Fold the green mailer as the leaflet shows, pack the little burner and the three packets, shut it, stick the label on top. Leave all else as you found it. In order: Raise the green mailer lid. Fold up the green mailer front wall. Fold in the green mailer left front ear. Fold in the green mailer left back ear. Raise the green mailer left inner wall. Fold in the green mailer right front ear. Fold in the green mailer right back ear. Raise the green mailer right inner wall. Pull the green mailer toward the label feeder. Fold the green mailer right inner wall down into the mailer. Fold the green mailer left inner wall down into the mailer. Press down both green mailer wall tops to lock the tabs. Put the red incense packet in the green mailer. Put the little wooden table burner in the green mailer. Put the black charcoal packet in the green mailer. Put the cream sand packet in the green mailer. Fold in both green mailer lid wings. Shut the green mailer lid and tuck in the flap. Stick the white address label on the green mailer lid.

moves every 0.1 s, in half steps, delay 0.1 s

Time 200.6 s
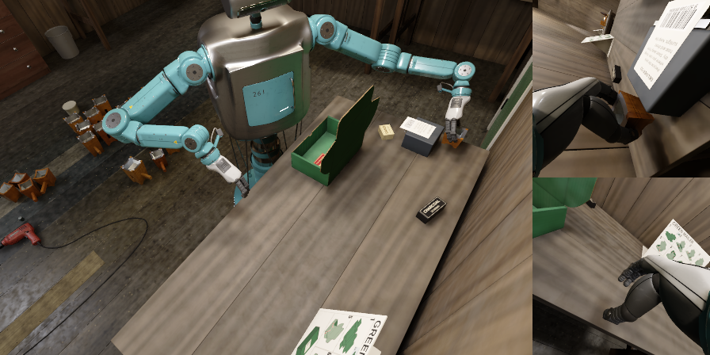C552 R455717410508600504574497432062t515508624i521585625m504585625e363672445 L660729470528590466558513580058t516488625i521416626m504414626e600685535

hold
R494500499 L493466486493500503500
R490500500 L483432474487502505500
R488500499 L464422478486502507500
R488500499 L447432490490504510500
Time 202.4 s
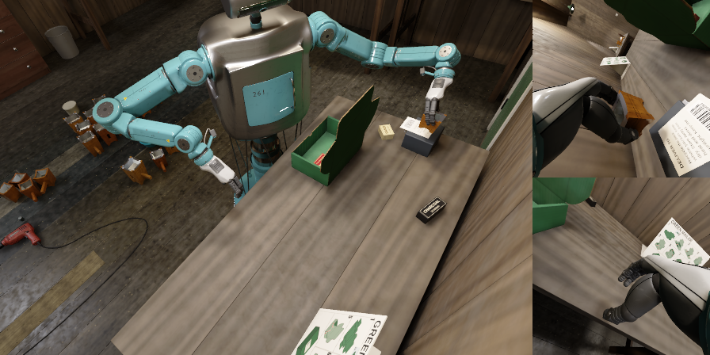C552 R450717410508600504574497433062t515508624i521585625m504585625e359663448 L633707470511590457559529576058t516488625i521416626m504414626e594691551

hold
hold
B496500500
B484499501
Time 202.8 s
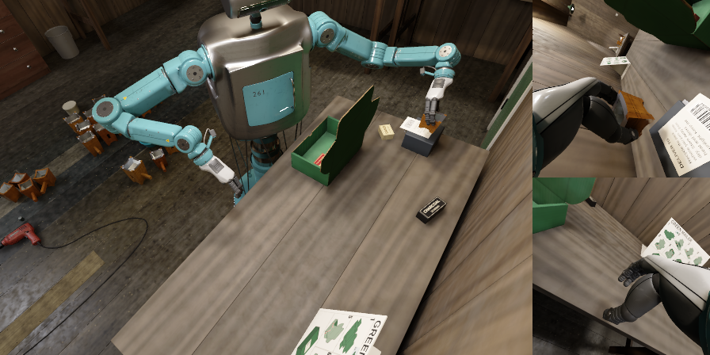C552 R449717411508600505574497433062t515508624i521585625m504585625e359663448 L632707470511590457559529576058t516488625i521416626m504414626e593691551

R500498502 Lt501489499m500505499 B469498501
B456497501
B449497501
B449497501
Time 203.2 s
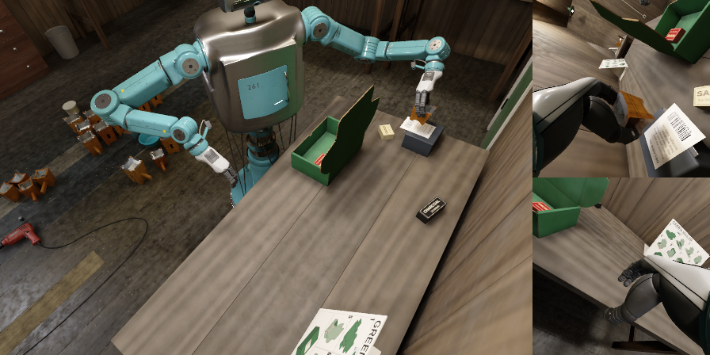C552 R442717427508600504575497433062t515508624i521586625m504585625e351663464 L625707487511590457558529576058t516488625i521416626m504414625e586691567

B456497501
B468498501
B483499501
hold
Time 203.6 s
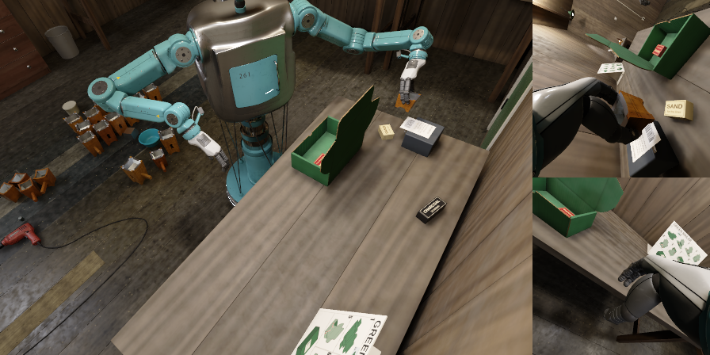C552 R435717441508600504575497434062t515508624i521586625m504585625e345663477 L618707502511590457558529576058t516488625i521416626m504414625e579691581

hold
hold
hold
hold
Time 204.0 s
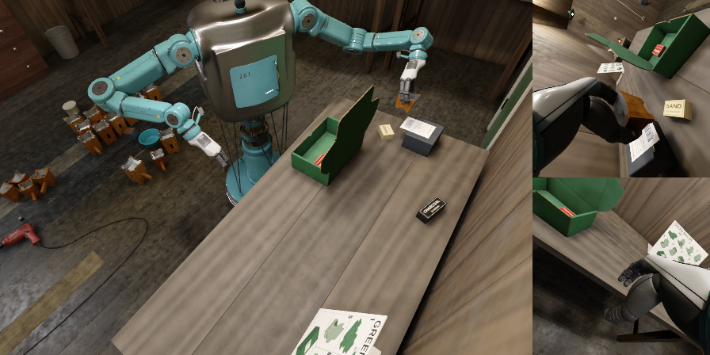C552 R436717439508600504575497434062t515508624i521586625m504585625e345663476 L618707500511590457558529576058t516488625i521416626m504414625e579691581

hold
L493500503
L460498514
L425498526
